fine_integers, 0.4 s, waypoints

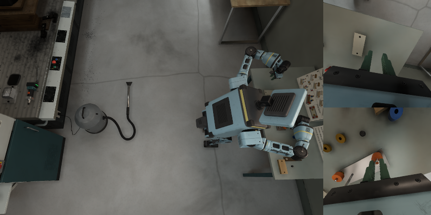R 525 -101 75, 0 0 -100, -26 -96 0, 14. L 442 368 168, 0 0 -100, 1 100 0, 27. Base. Camera -640 -495 1793, -1 35 -94, 100 -4 -2
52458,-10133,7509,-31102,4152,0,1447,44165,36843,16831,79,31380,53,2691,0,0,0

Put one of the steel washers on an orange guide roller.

52505,-10168,6245,-31082,4151,95,0,44169,36838,16823,79,31383,58,2691,21,-10,-1
